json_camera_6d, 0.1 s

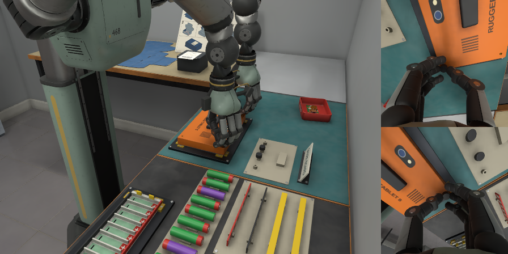R 82 31 766, 4 87 49, 56 39 -74, 11, tips 0 -12 144, 23 9 145, 0 17 147, -23 7 145. L 166 -62 921, 3 87 49, -73 -32 61, 11, tips 0 13 144, 23 -6 145, 0 -16 147, -23 -7 145. Base. Camera 467, -1 -86 -50
{"right": {"position": [0.082, 0.031, 0.766], "rotation": [0.830, -0.301, 0.469, 0.556, 0.386, -0.736], "gripper": 0.011, "thumb": [0.000, -0.012, 0.144], "index": [0.023, 0.009, 0.145], "middle": [0.000, 0.017, 0.147], "ring": [-0.023, 0.007, 0.145]}, "left": {"position": [0.166, -0.062, 0.921], "rotation": [-0.683, 0.374, -0.627, -0.730, -0.317, 0.606], "gripper": 0.011, "thumb": [0.000, 0.013, 0.144], "index": [0.023, -0.006, 0.145], "middle": [0.000, -0.016, 0.147], "ring": [-0.023, -0.007, 0.145]}, "base": [0.000, 0.000, 0.000]}

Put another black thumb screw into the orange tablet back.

{"right": {"position": [0.081, 0.033, 0.768], "rotation": [0.830, -0.301, 0.469, 0.556, 0.386, -0.736], "gripper": 0.000, "thumb": [0.000, -0.006, 0.142], "index": [0.023, 0.009, 0.145], "middle": [0.000, 0.006, 0.143], "ring": [-0.023, 0.007, 0.145]}, "left": {"position": [0.166, -0.060, 0.923], "rotation": [-0.683, 0.374, -0.627, -0.730, -0.317, 0.606], "gripper": 0.000, "thumb": [0.000, 0.007, 0.142], "index": [0.023, -0.006, 0.145], "middle": [0.000, -0.005, 0.143], "ring": [-0.023, -0.007, 0.145]}, "base": [0.000, 0.000, 0.000]}
